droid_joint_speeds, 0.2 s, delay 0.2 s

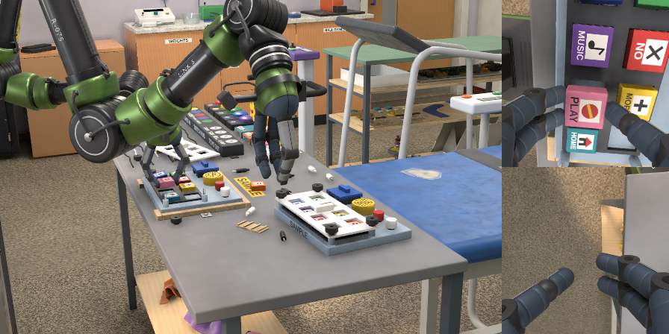R joints 41 11 120 -28 -100 -146, 378 -547 1074, 0 0 -100, -4 100 0, 20, tips 0 -19 145, 12 18 147, -12 18 147. L joints -29 -27 119 -21 -58 -146, 328 122 862, -2 0 -100, 100 0 -2, 32, tips 0 25 145, 12 -24 147, -12 -24 147. Torso joints 722. Base. Camera 48 -1457 1387, 29 91 -30, 95 -31 -3

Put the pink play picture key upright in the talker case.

[0.00, 0.00, 0.00, 0.00, 0.00, 0.00, 0.84, 0.000, 0.000, 0.000, 0.000, 0.000, 0.000, 0.000, 0.000, 0.000, 0.01, 0.00, -0.07, 0.00, 0.07, -0.01, 0.87, 0.000, 0.000, 0.000, 0.000, 0.007, 0.001, 0.000, 0.000, 0.000, 0.000, 0.000, 0.000, 0.00]
